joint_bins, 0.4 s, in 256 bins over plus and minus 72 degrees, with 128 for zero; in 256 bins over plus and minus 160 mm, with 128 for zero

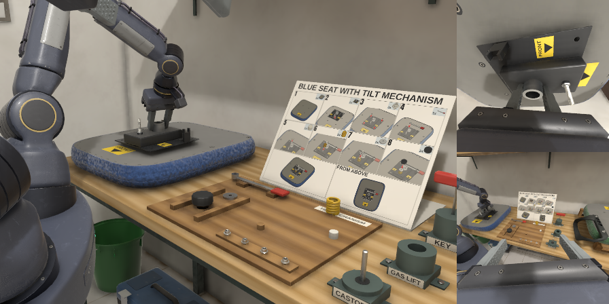R joints 28 -22 -22 100 44 95 79, 283 -344 415, 62 67 -41, 75 -66 5, 110. L joints 25 14 0 106 -56 61 -65, 349 500 130, -15 46 -88, -95 -31 0, 38. Torso joints 428. Base. Camera 248 -724 391, 24 93 -28, 97 -25 0

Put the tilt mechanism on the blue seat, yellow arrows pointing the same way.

128 128 128 128 128 128 128 255 131 132 127 121 129 127 122 0 128 128 128 128
